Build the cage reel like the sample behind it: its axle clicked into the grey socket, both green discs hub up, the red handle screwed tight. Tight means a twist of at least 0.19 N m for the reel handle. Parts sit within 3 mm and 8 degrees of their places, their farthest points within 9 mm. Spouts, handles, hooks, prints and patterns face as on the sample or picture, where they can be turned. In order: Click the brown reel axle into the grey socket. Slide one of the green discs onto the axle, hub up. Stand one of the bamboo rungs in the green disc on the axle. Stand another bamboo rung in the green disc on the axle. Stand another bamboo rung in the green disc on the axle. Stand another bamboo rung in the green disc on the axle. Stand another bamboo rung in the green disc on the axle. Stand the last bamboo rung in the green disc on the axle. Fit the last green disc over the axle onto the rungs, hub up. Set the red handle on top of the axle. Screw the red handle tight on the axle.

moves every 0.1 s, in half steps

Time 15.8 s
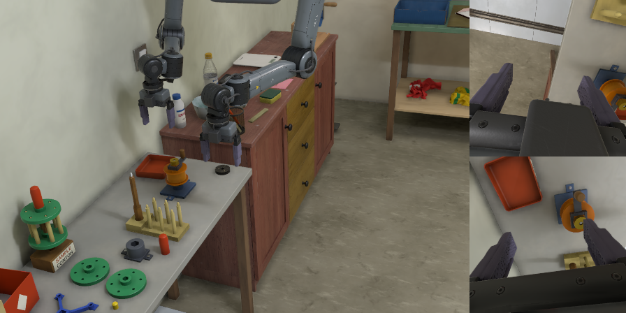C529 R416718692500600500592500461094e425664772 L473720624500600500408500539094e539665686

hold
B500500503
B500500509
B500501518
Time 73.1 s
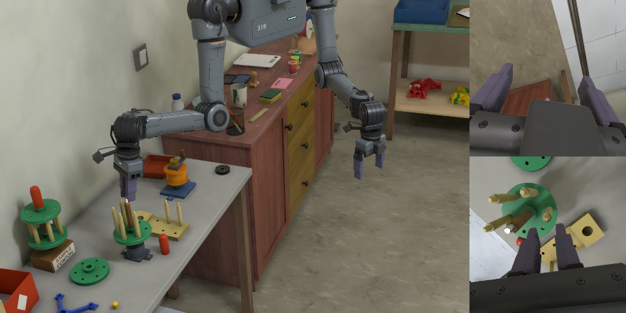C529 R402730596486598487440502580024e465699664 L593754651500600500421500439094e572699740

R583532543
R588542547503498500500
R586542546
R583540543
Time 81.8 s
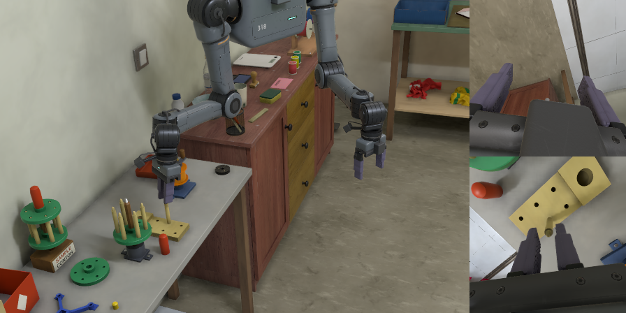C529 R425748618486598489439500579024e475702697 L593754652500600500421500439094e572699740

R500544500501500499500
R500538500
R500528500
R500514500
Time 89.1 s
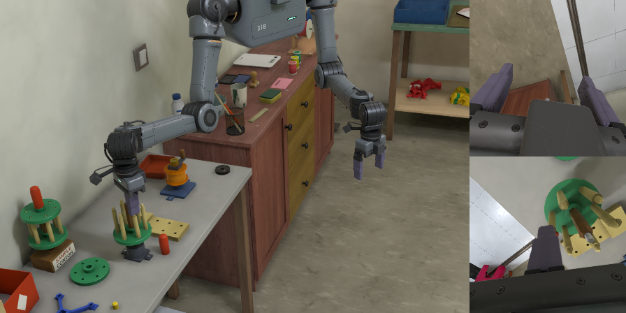C529 R411729575499600499439500580000e457692648 L592754651500600500421500439094e572699740

R513546515
R515546517
hold
hold
R515546519
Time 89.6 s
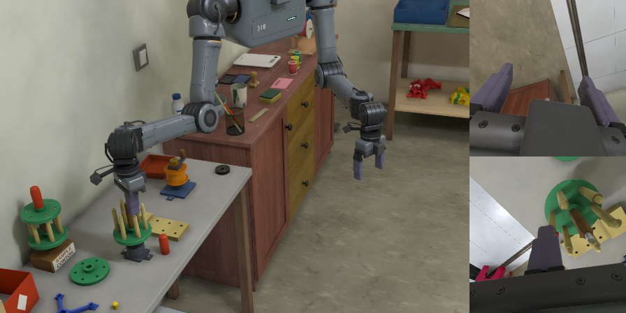C529 R411729575498600499439500580000e457692648 L592754651500600500421499439094e572700740

R515546522
hold
hold
hold
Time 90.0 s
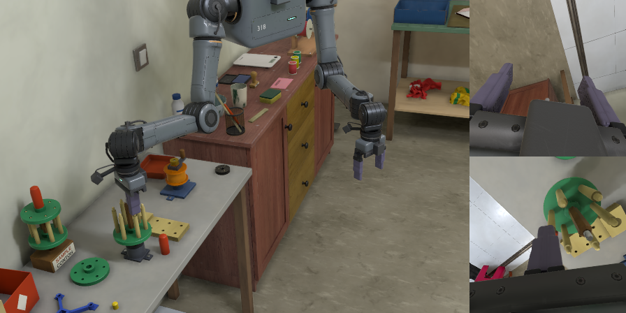C529 R411729576498600499439500580000e458693649 L592754651500600500421500439094e572700740

R506524508501500499500
R501502501500500500500
R500480497499500501500
R491464495497500503540
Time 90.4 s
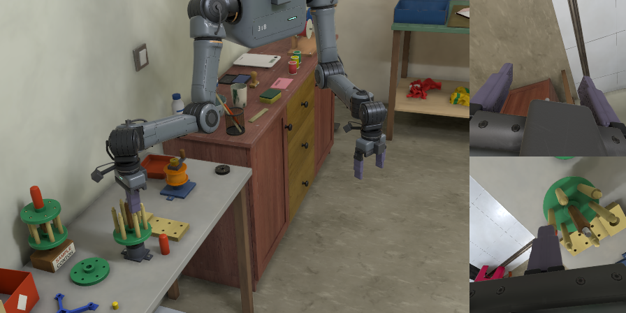C529 R411728576498600499439499580000e458692647 L593754652500600500421500439094e572700740

R460474487496500504540
R429502485496500504540
R410528484496500504540
R408546481496500504540
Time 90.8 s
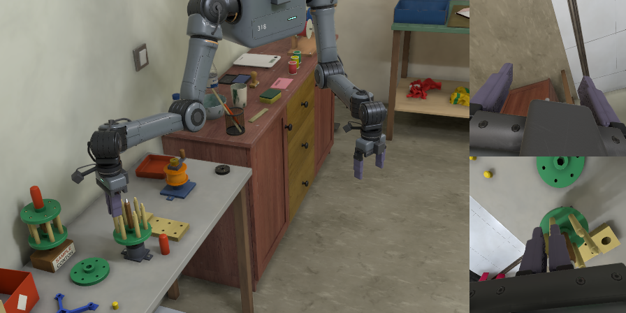C529 R398727572495600496439500580011e447689646 L593754652500600500421500439094e572700740

R406556480494500506538
R407558478494500506500
R413558481494500506500
R423556482494500506500
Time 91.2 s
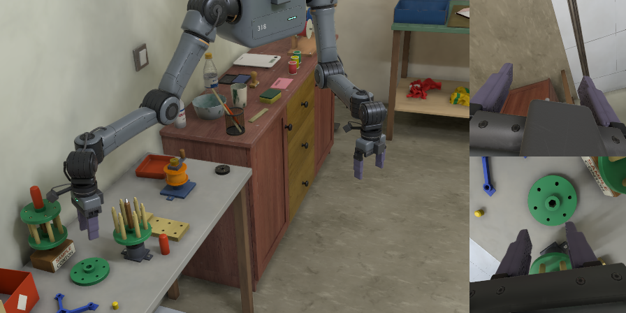C529 R376741568491599493439500579049e428680646 L593754652500600500421500439094e572700740

R452552490
R482544496
R499528499
R501510501499500501500
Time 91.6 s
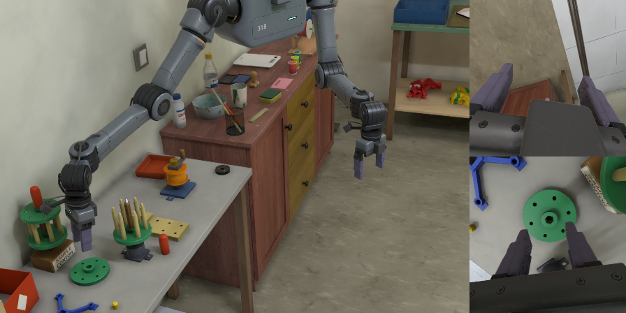C529 R372749567490599492439500579049e422674644 L593754652500600500421500439094e572700740

hold
hold
L500502500
R500510500e504514501 L500510500e500510500
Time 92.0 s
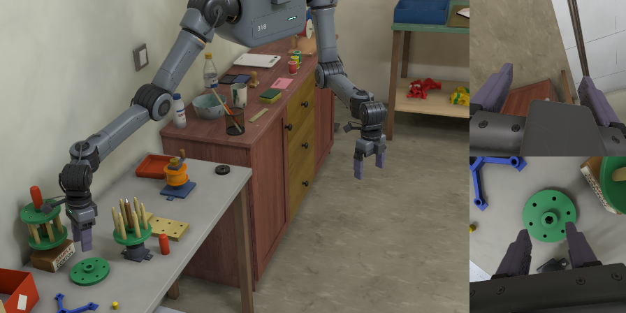C529 R371749567489599491439500579049e423675645 L593754651500600500421500439094e572700740

R500526500e504530501 L500526500e500526500
R501542501e501538499 L501540501e500538500
R500548500e499538499 L500548500e500540500
R499546499e499538499 L500548500e500540500
